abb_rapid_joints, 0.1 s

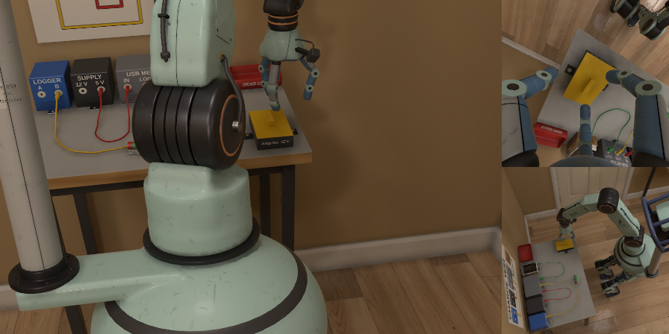R joints 27 17 113 7 42 -122, 367 -198 106, -1 0 -100, 0 100 0, 73, tips 0 -51 147, 36 20 147, -36 20 147. Torso joints 191. Base. Camera -715 4 633, 84 -10 -54, -14 -99 -3
MoveAbsJ [27.2,16.8,113.1,6.9,41.5,-122.0], vmax, fine, tool0;
g_MoveTo 73.3;
Set_thumb [0.0,-51.3,146.7];
Set_index [35.9,20.4,146.9];
Set_middle [-35.9,20.4,146.9];
Set_torso [191.2];
Set_base [0.0,0.0,0.0];

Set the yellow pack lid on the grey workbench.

MoveAbsJ [23.9,19.3,111.8,7.1,39.7,-119.0], vmax, fine, tool0;
g_MoveTo 52.3;
Set_thumb [0.0,-40.3,146.7];
Set_index [24.9,14.4,146.9];
Set_middle [-24.9,14.4,146.9];
Set_base [-0.1,0.1,0.0];
